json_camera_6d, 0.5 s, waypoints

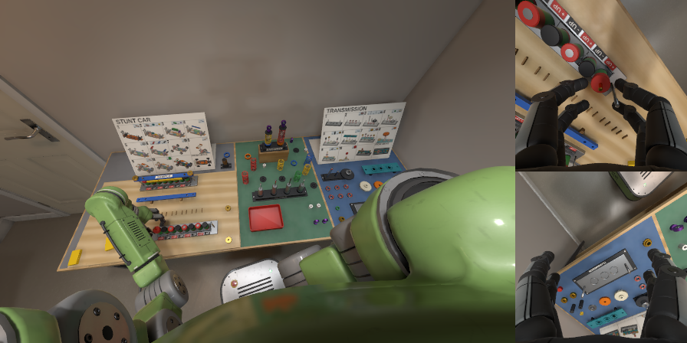R 517 193 607, 0 55 84, -90 -37 24, 126, tips 18 -74 147, 18 74 147, -18 74 147, -18 -74 147. L -431 227 707, 0 54 84, -64 64 -41, 36, tips 19 26 147, 18 -26 147, -18 -26 146, -18 25 147. Base. Camera 792, 0 -55 -84
{"right": {"position": [0.517, 0.193, 0.607], "rotation": [-0.441, 0.752, -0.490, -0.897, -0.369, 0.242], "gripper": 0.126, "thumb": [0.018, -0.074, 0.147], "index": [0.018, 0.074, 0.147], "middle": [-0.018, 0.074, 0.147], "ring": [-0.018, -0.074, 0.147]}, "left": {"position": [-0.431, 0.227, 0.707], "rotation": [0.766, 0.537, -0.353, -0.642, 0.644, -0.415], "gripper": 0.036, "thumb": [0.019, 0.026, 0.147], "index": [0.018, -0.026, 0.147], "middle": [-0.018, -0.026, 0.146], "ring": [-0.018, 0.025, 0.147]}, "base": [0.000, 0.000, 0.000]}

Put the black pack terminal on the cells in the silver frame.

{"right": {"position": [0.518, 0.193, 0.608], "rotation": [-0.441, 0.752, -0.490, -0.897, -0.369, 0.242], "gripper": 0.126, "thumb": [0.018, -0.074, 0.147], "index": [0.018, 0.074, 0.147], "middle": [-0.018, 0.074, 0.147], "ring": [-0.018, -0.074, 0.147]}, "left": {"position": [-0.431, 0.189, 0.650], "rotation": [0.766, 0.537, -0.353, -0.642, 0.644, -0.415], "gripper": 0.036, "thumb": [0.019, 0.026, 0.147], "index": [0.018, -0.026, 0.147], "middle": [-0.018, -0.026, 0.146], "ring": [-0.018, 0.026, 0.147]}, "base": [0.000, 0.002, 0.000]}
